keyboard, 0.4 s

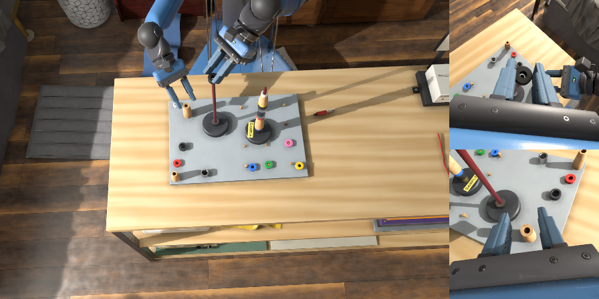R -129 1174 633, 42 64 -64, -83 0 -55, 41. L -34 962 597, -59 64 -49, -64 0 77, 27. Base. Camera 1290, 0 93 37, 100 0 0

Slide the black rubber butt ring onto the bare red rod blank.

L> f56 x26
